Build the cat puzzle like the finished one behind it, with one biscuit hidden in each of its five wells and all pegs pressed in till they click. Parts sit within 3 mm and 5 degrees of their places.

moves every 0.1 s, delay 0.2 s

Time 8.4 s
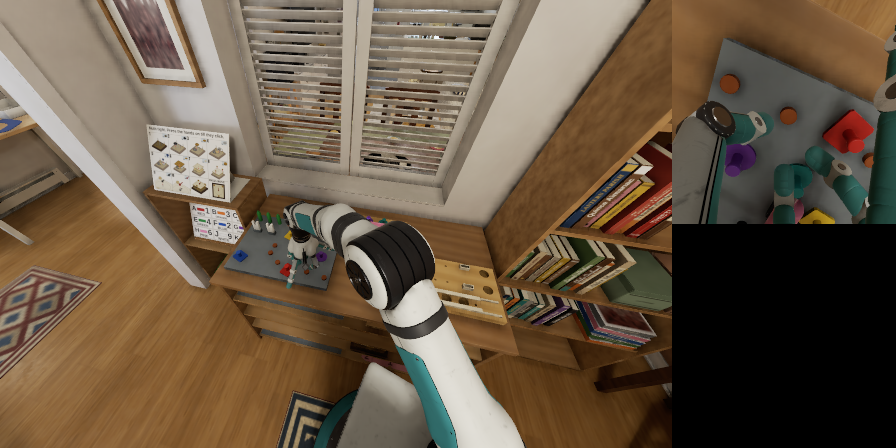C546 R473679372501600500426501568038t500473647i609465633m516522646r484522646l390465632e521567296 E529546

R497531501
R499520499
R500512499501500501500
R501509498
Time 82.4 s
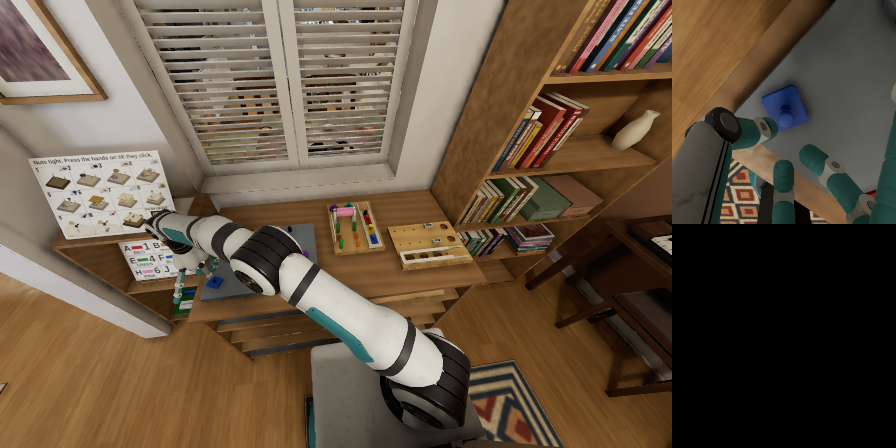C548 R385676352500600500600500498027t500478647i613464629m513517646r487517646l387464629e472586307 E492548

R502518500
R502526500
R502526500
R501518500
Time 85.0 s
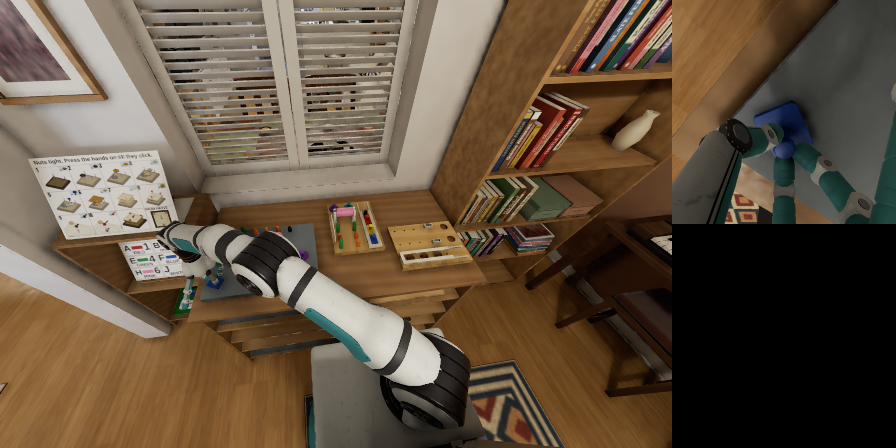C548 R386688353500600500600500497016t500485648i613464629m509513647r490513647l387464629e471591308 E492548

Ri494502505l506502505
Ri494502505r510486490l506502505
Rt500519488i494502505l506502505
Ri494502504l506502504
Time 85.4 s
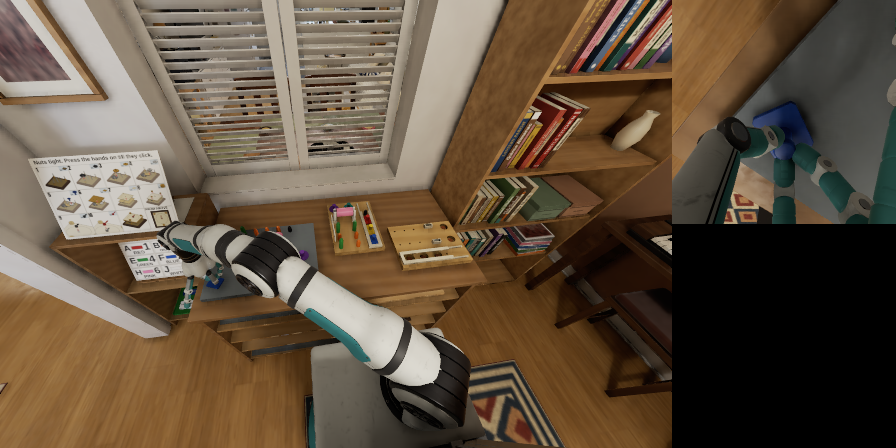C548 R386688353500600500600500497013t500487646i608465633m508512646r491512645l392465634e471591308 E492548

Ri494502504l506502504
R502495499i493502504l506502504
R502486499i493502504l506502504
R508474500i493502504
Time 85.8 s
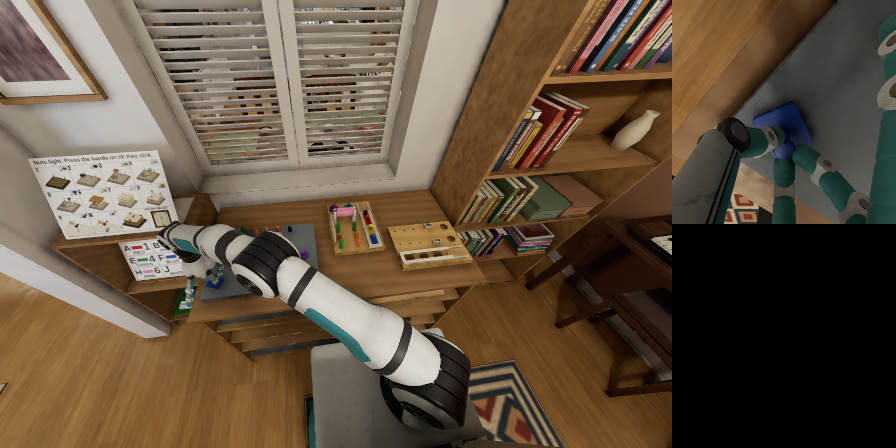C548 R386688353500600500600500497013t500487646i600468639m508512646r491512645l400467640e471591308 E492548

R518463502500499500500i494502503
R530459504
R541465505500498500500
R548474505500498500500
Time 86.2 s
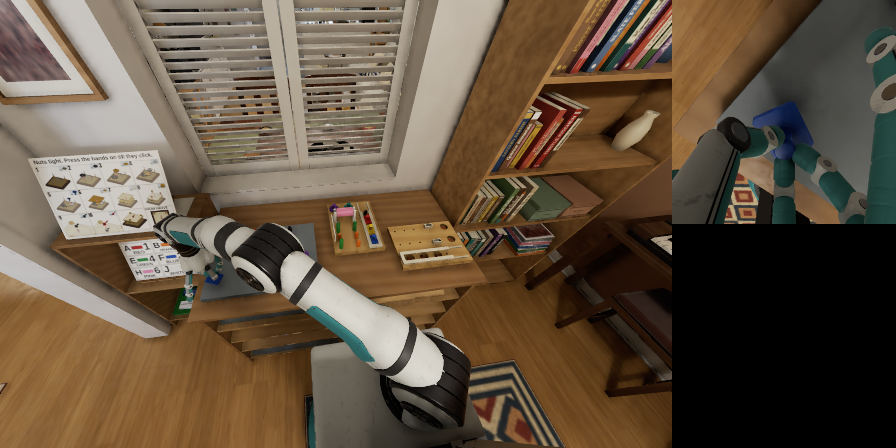C548 R389678353500600500600500498013t500487646i592470644m508512646r491512645l406469643e475582307 E492548

R552481506500498500500
R554486507500498500500
R555489507500498499500
R555492507500498499500
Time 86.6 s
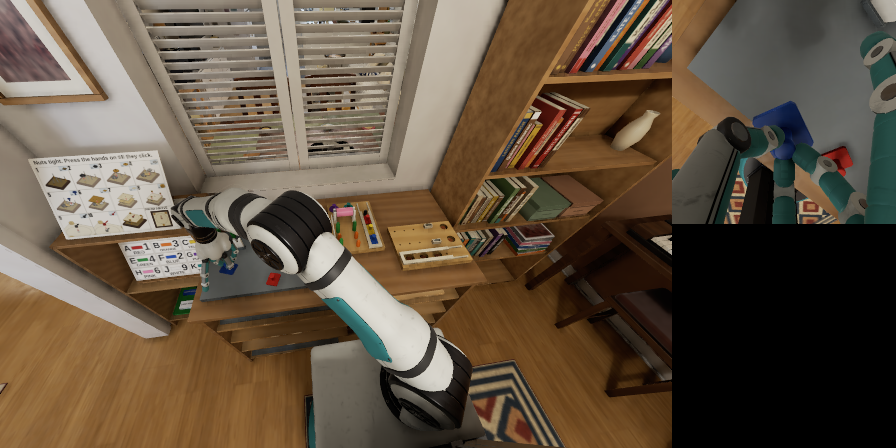C548 R408666356500600500600500501013t500487646i590471644m508512646r491512645l406469643e488563306 E492548

R555495507500498499500
R555496507500498499500
R555498507500498499500
R555499507500498500500
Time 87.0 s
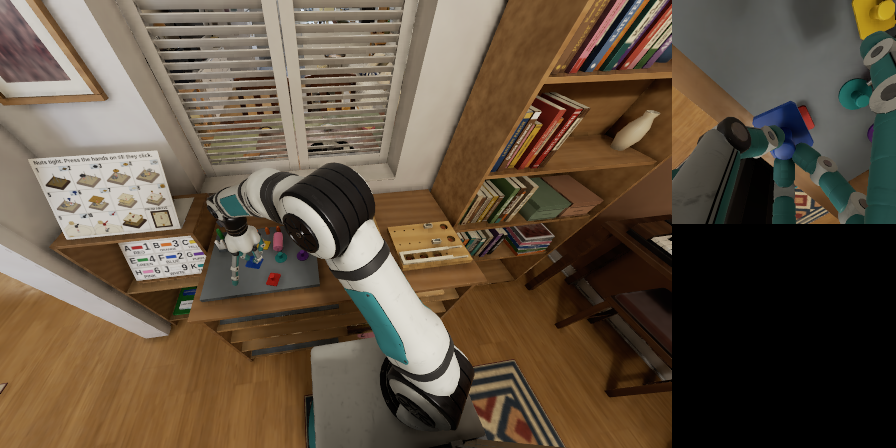C548 R432662360500600500600500504013t500487646i590471644m508512646r491512645l406469644e501550304 E492548

R556500507500497500500
R556500506
R556500506500498499500
R555500507501498499500
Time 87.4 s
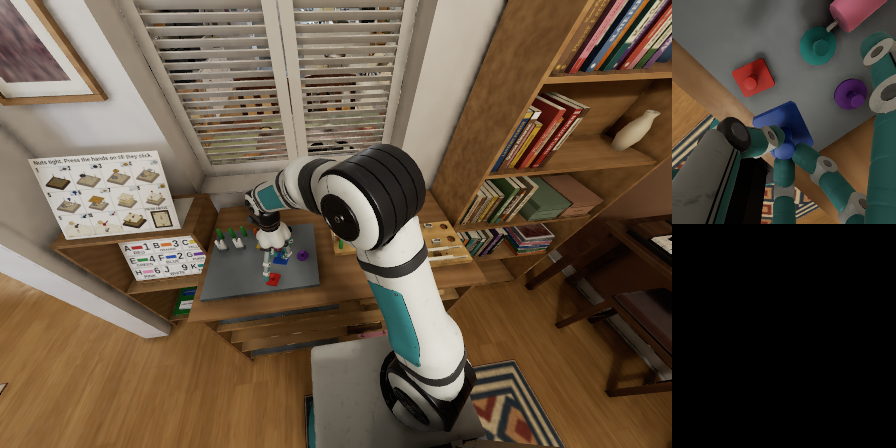C548 R455661363500600500600500508013t500487646i590471644m508512646r491512645l406469644e514543302 E492548

R555501507501498499500
R555501507500498499500
R556500507500498500500
R556500507500497500500
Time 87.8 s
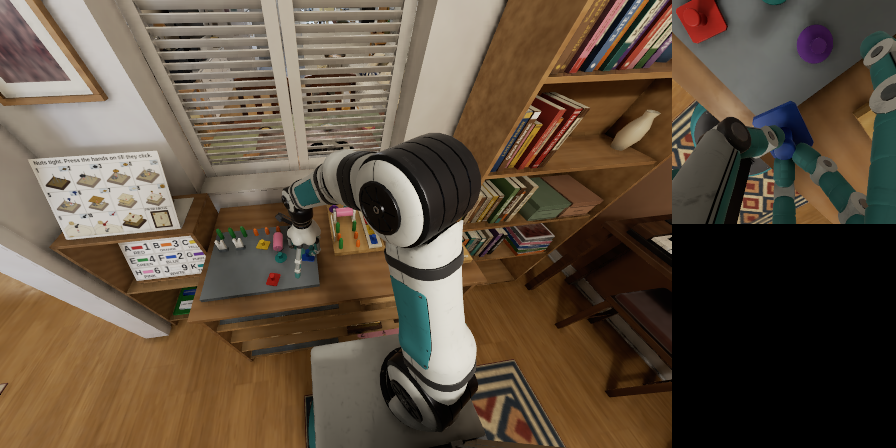C548 R479661367500600501599500510013t500487646i590471644m508512646r491512645l406469644e524539299 E492548

R556500507
R555501507500498499500
R555501507500498499500
R555501507500498499500i499500501r511487490
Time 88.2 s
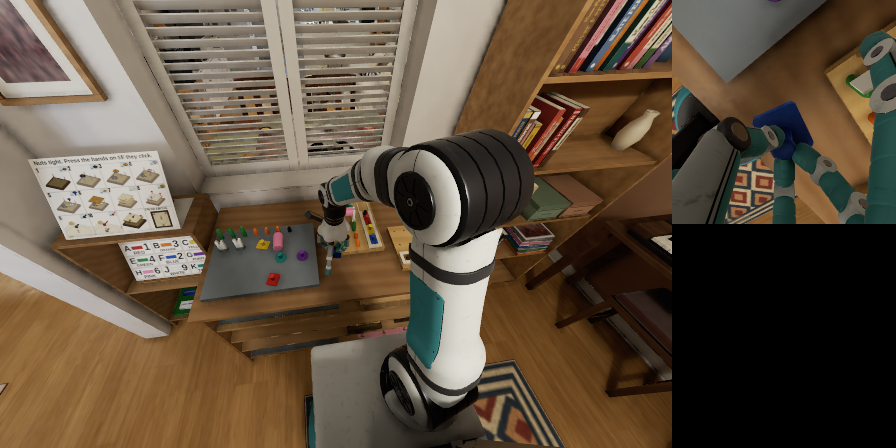C548 R502661371499600501599500514013t500487646i590471644m508512646r491512645l406469644e533536297 E492548

R556500507501498499500
R556500507501498499500
R556501507500498499500
R555501508500497499500
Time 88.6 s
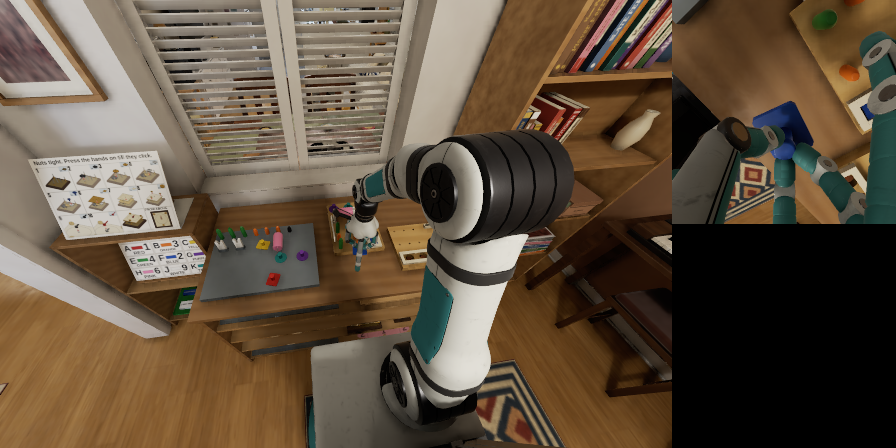C548 R526661374500600501599500517013t500487646i590471645m509512646r492512645l406469644e540535296 E492548

R555501508
R555501507500498499500
R556501507500498499500
R556501507500498499500
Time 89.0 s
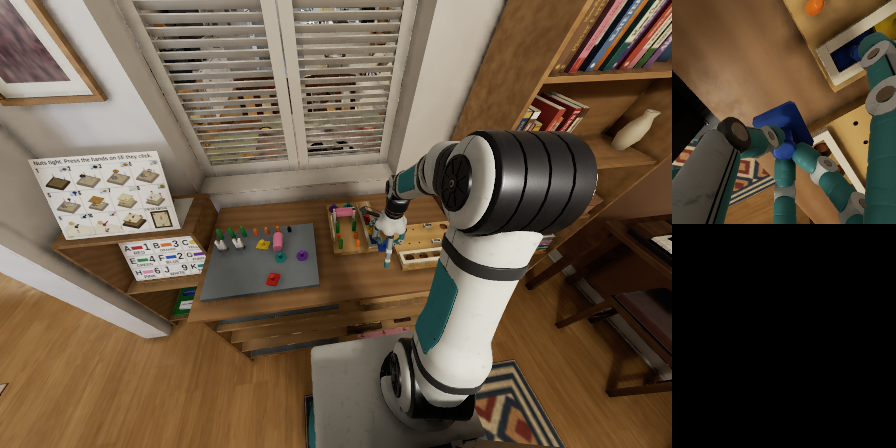C548 R549662378500600501598500520013t500487646i589471645m509512646r492512645l406469644e546536298 E492548

R555500507500498499500
R555501507500498499500
R555501507501498500500
R555501507501497500500
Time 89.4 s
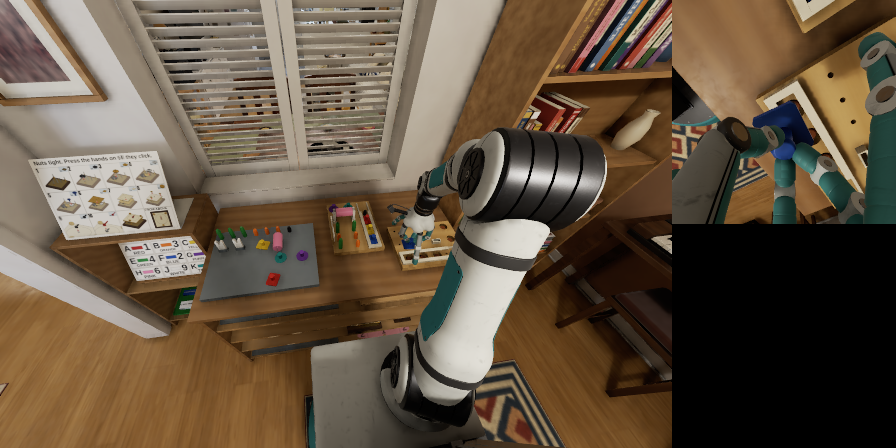C548 R573662381500600501597499524013t500487646i589471645m509512646r492512645l406469644e553538303 E492548

R555501507
R554503507500498499500
R554505507500498499500
R554507507500498499500t500518488m488485488
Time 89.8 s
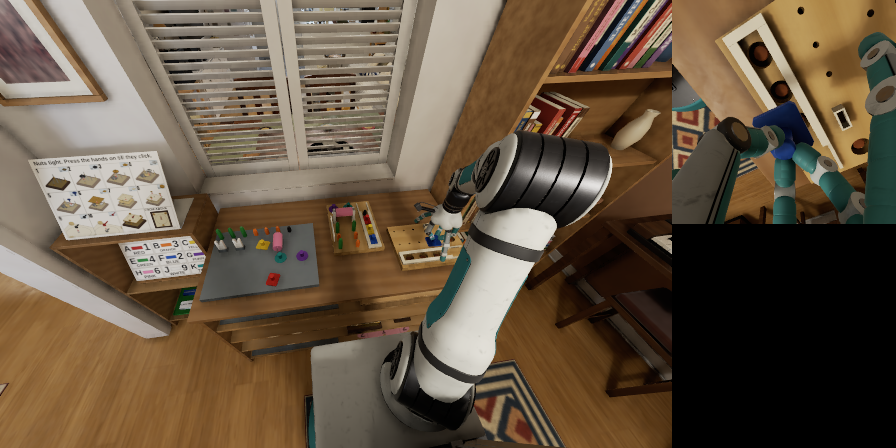C548 R597662385500600501596500527013t500487646i589471645m509512646r492512645l406469644e562542308 E492548

R554510507500498499500
R553514506501498499500
R551518506501498499500
R546525506500498499500
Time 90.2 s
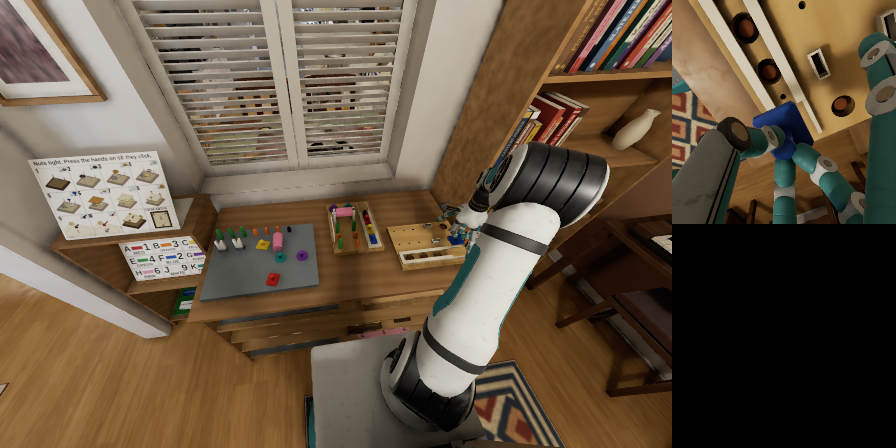C548 R620665389500600501595500530013t500487646i589471645m508512646r492512645l406469644e573550315 E492548

R539534505500498499500
R527535503
R513529501
R503518500
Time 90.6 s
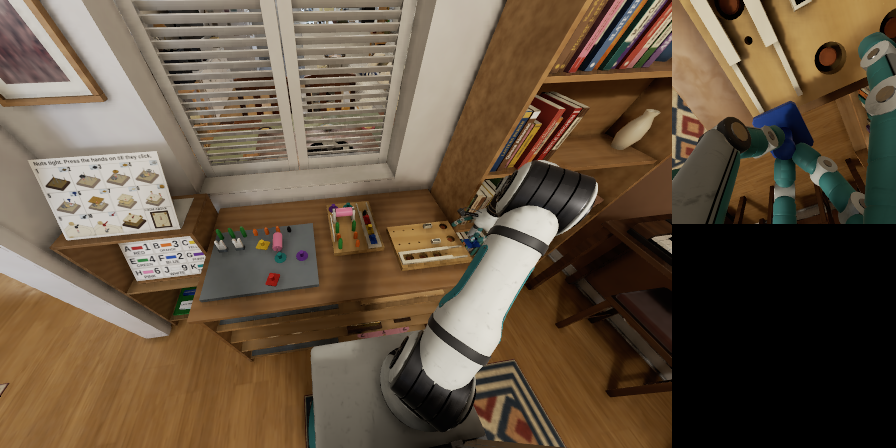C548 R640675392500600501594499533013t500487646i589471645m508512646r492512645l406469644e586563322 E492548

R499508499
hold
hold
hold
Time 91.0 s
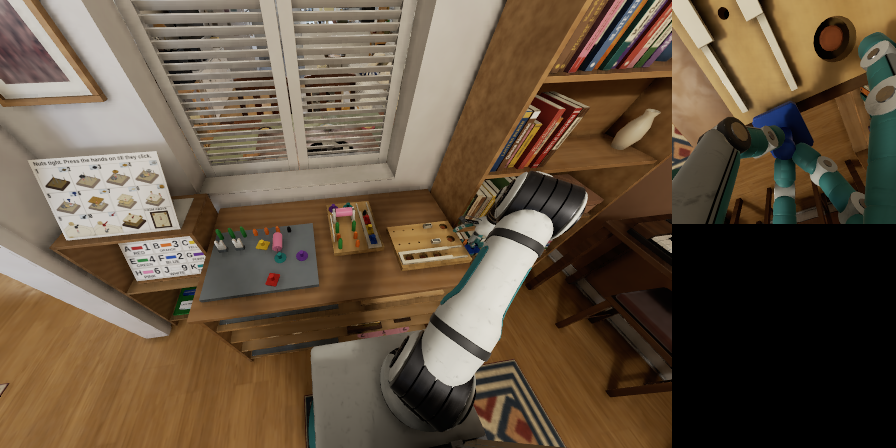C548 R644684392501600501594499533013t500487646i589471645m508512646r492512645l406469644e589568325 E492548

Rt500518489r510486490
hold
R498500499
hold
R498500500
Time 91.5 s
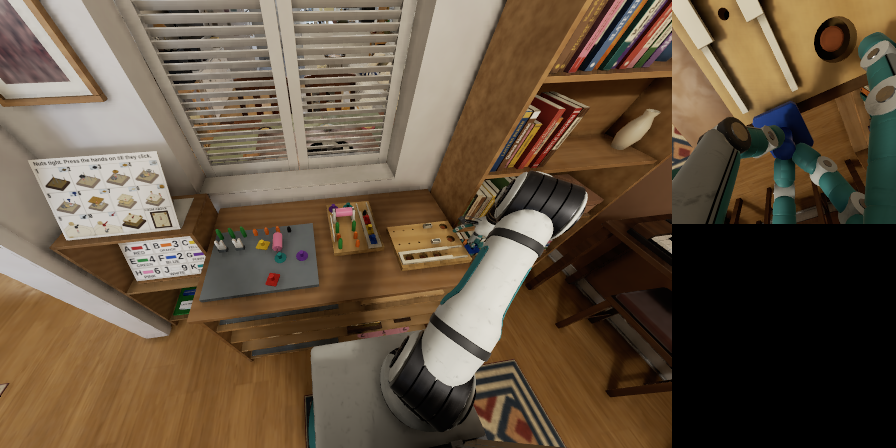C548 R644684392501600501594499533013t500487646i589471645m508512646r492512645l406469644e589568325 E492548

hold
hold
R499504498502499499500
R498507497503498499500
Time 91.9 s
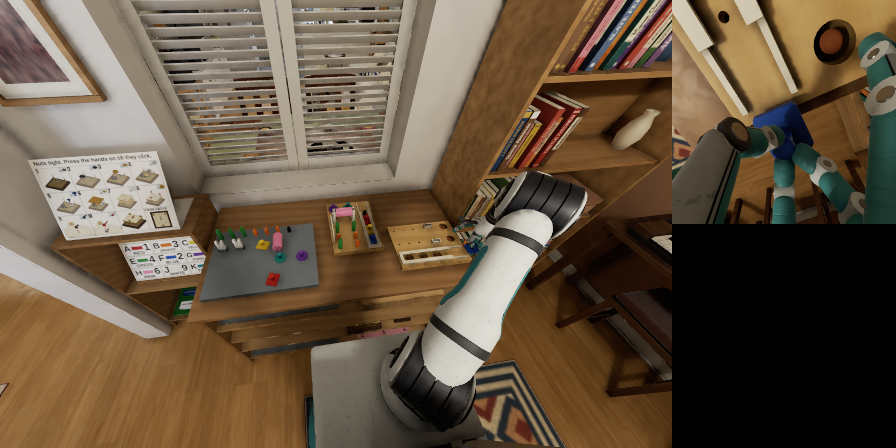C548 R643684393501600501594499533013t500487646i589471645m508512646r492512645l406469644e589568325 E492548

R493505497
R489502497
R485500497
R484500497
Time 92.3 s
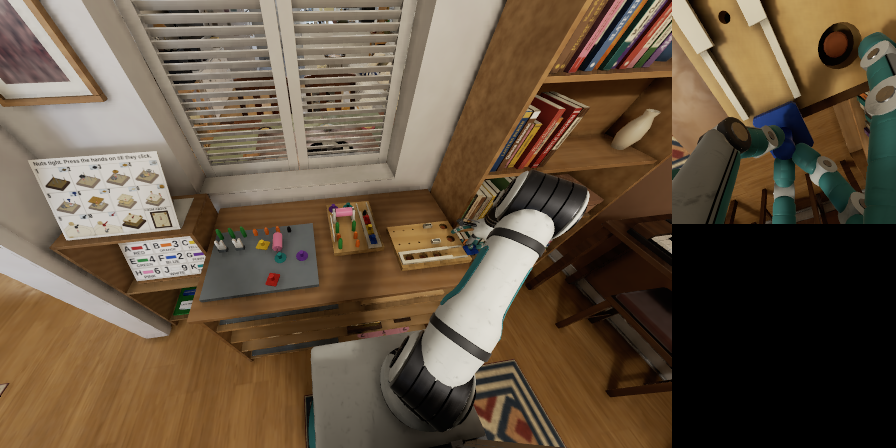C548 R642686392502600504594497535013t500487646i589471645m508512646r492512645l406469644e588567324 E492548

R481502497
R479503496
R477502496
R477501496
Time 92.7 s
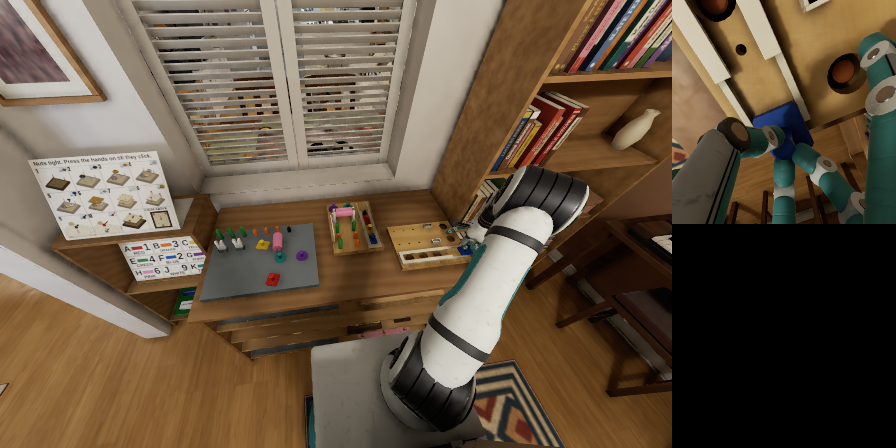C548 R636686391502600504594497535013t500487646i589471645m508512646r492512645l406469644e585564324 E492548

R479501496
R483501496
R490501498
R496501499
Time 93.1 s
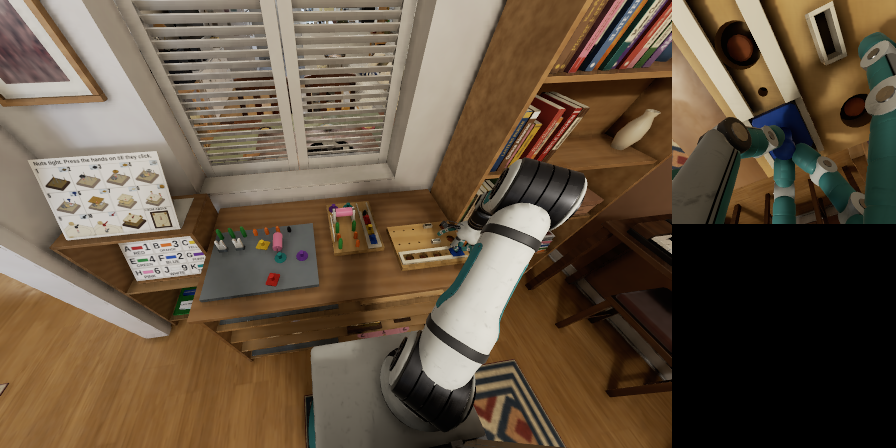C548 R627687390502600504594497535013t500487646i589471645m508512646r492512645l406469644e581560323 E492548

hold
hold
R490501497
R479501496
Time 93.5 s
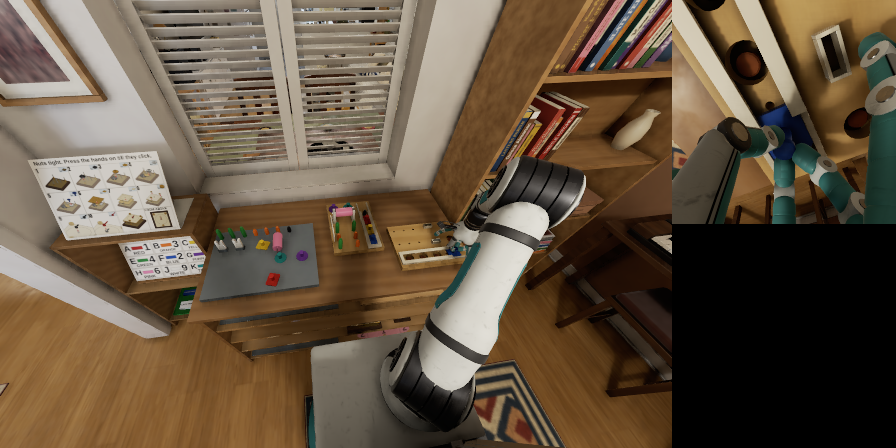C548 R624687389502600504594497535013t500487646i589471645m508512646r492512645l406469644e580559323 E492548

R468501495
R460501494
R456501492
R456501493
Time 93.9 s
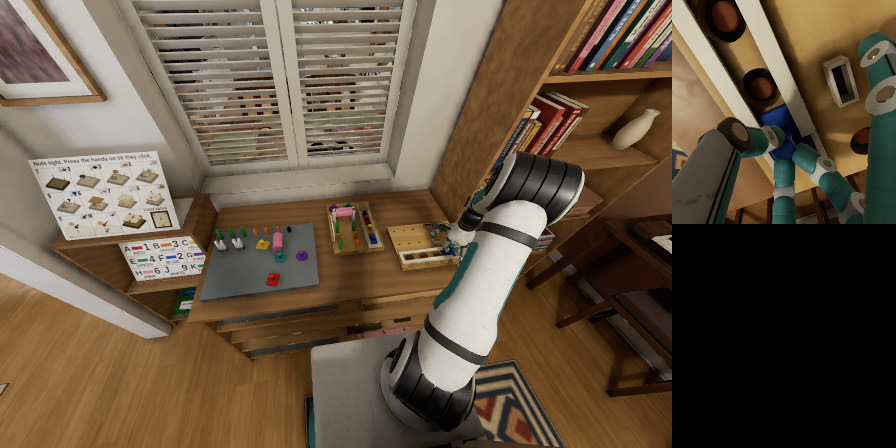C548 R616687388502600504594497535013t500487646i589471645m508512646r492512645l406469644e576556322 E492548

R457501493
R457501493
R457501493
R458501493
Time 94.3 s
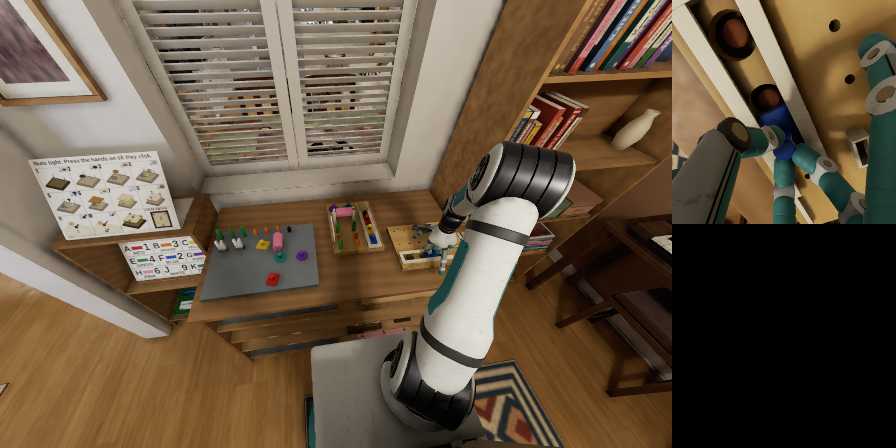C548 R598687385502600504594497535013t500487646i589471645m508512646r492512645l406469644e567551320 E492548

R465501494
R475501495
R487501497
hold
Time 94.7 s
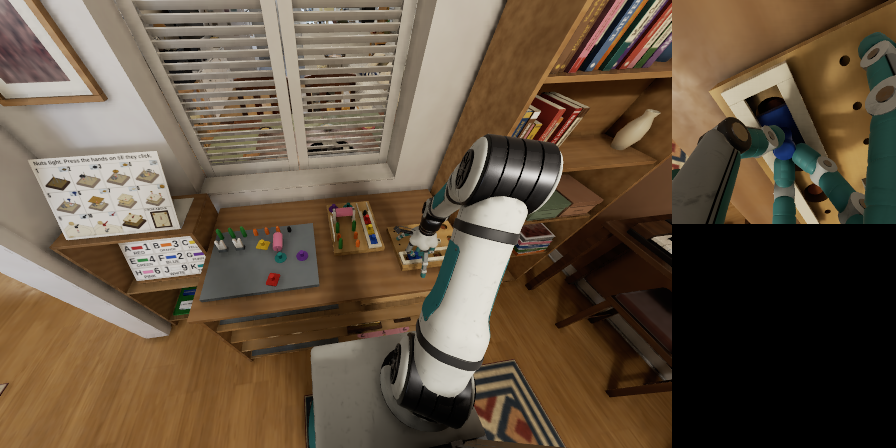C548 R580687383502600504594497535013t500487646i589471645m508512646r492512645l406469644e560547318 E492548

hold
hold
Rt500509495m494492495r506493495
Rt500501500m500499500r501500500
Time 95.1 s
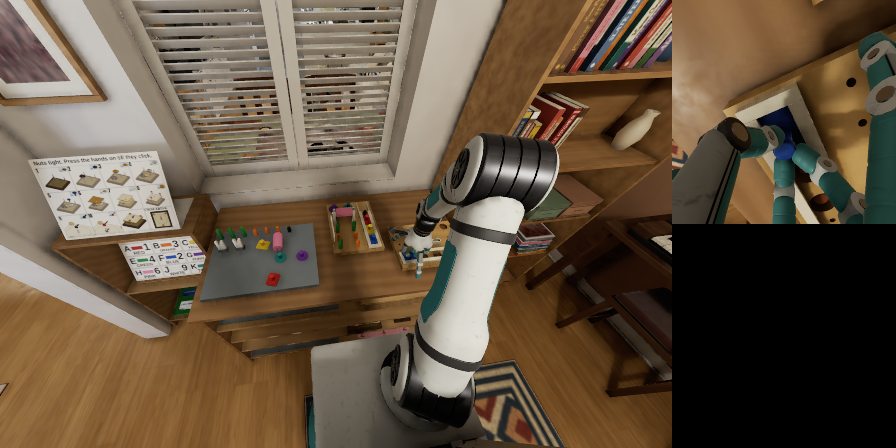C548 R577687382502600504594497535013t500487646i589471645m508512646r492512645l406469644e558547317 E492548

Rt500499500m500501500r500501500
hold
Rt500499499m500500499r499500499
Rm500500499r499501499
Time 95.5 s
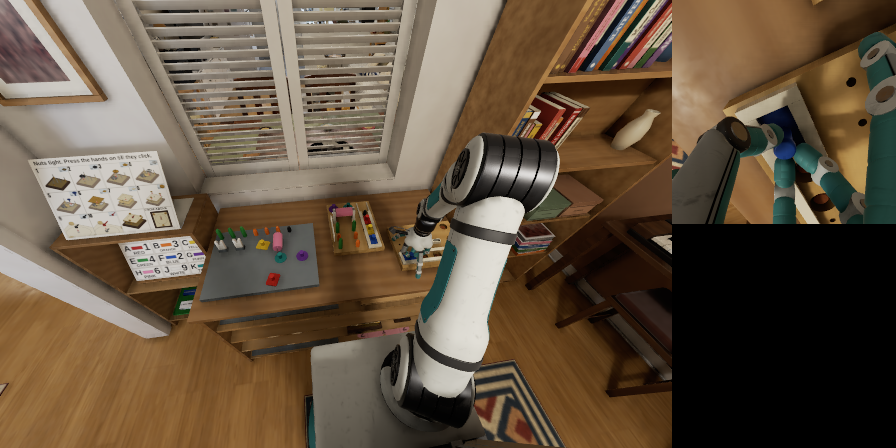C548 R577687382502600504594497535016t500485646i589471645m509514647r491514646l406469644e558547317 E492548

Rt500496499m502503499r498503499
Rt500496500r498503500
Rt500497500r499501500
Rt500498501i512496493m501501501r499500501l491497494
Ri515495491r499500501l486496490
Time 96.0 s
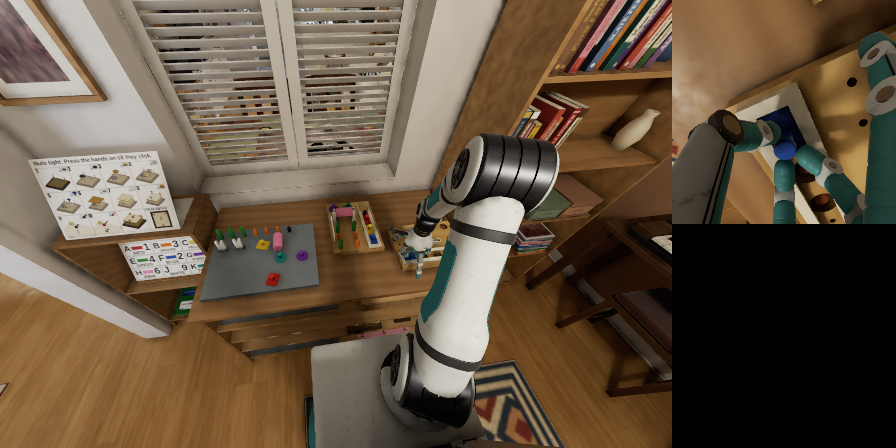C548 R577687382502600504594497535023t500481646i589471645m511516645r489516645l406469644e558547318 E492548

Ri515496491m501500501l486496490
Rt500499500i512496491l490497492
Ri509497492r500501500l494498494
Ri504499496l496499496
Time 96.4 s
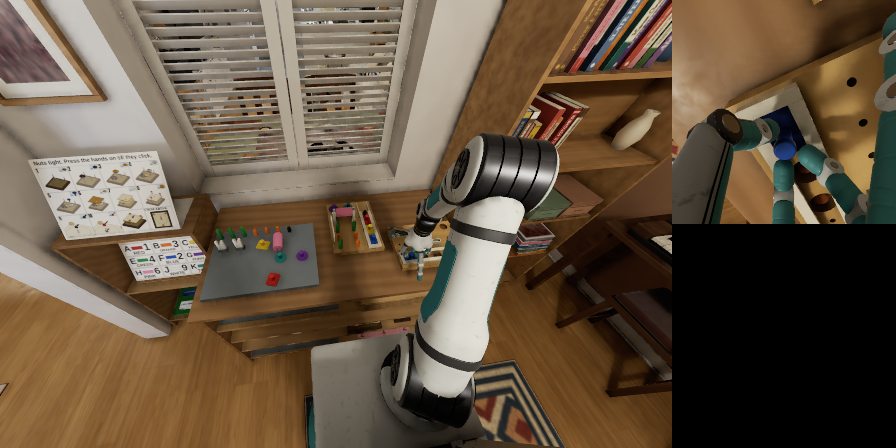C548 R577687382502600504594497535025t500480646i605466636m512517647r488516646l393465634e558547318 E492548

Ri503499498l497499497
Ri505498495
R501501499i504499497
Ri503499497
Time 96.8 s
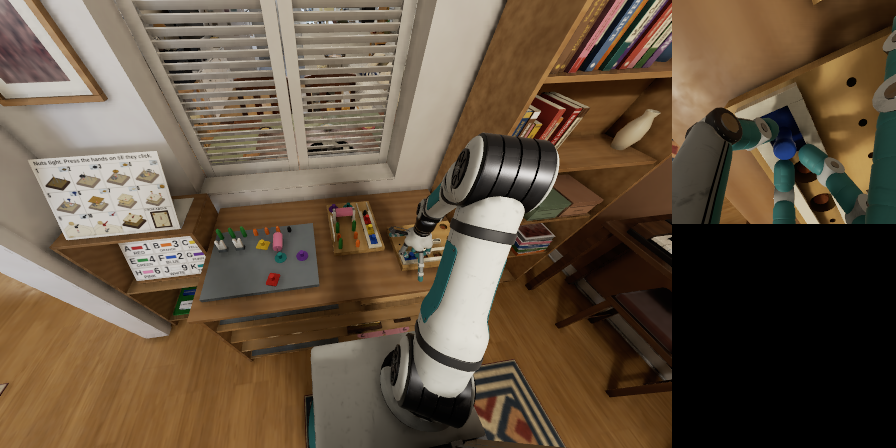C548 R577687382502600504594497535026t500479646i609465633m512517647r488517646l388464630e558547317 E492548

hold
hold
R500493499i501500499
R499483500
R494470500
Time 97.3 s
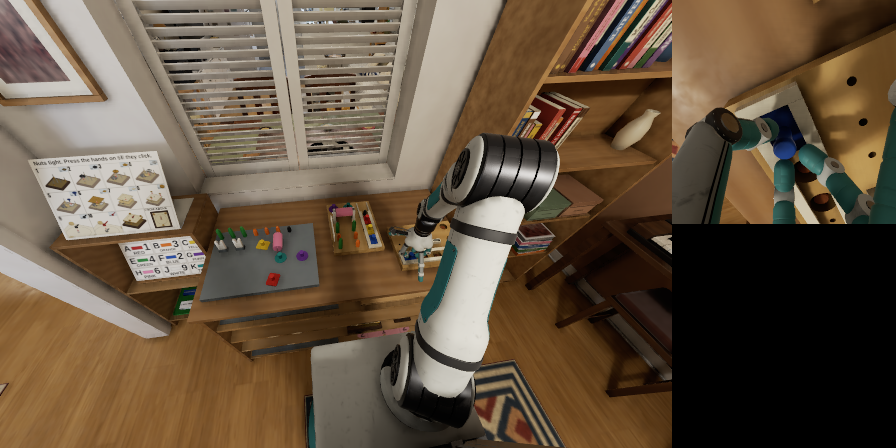C548 R577687382502600504594497535026t500479646i612464630m512517647r488517646l388464629e558547318 E492548

R486462501500501500500
R472463502500502500500
R459469504500503500500t500499500m500501500
R451478505500503500500
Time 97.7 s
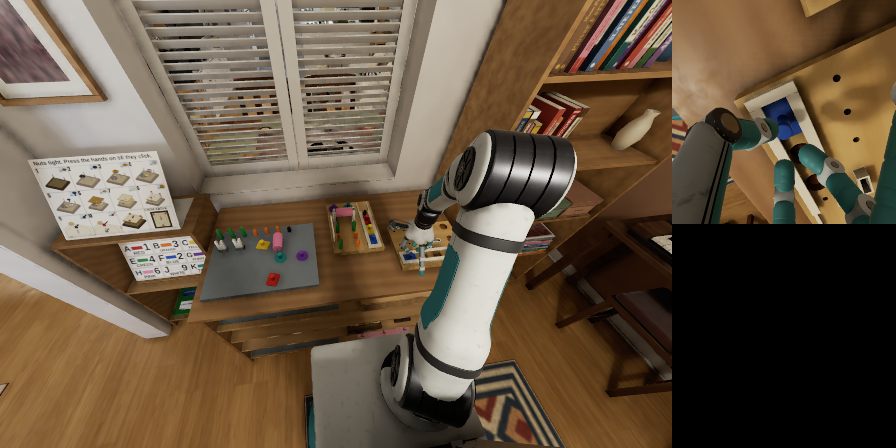C548 R575677382502600504594497534026t500479646i613464629m512517647r488517646l388464629e555542310 E492548

R447484505499504501500
R446489505499504501500
R446493506500504501500
R445496506500504501500
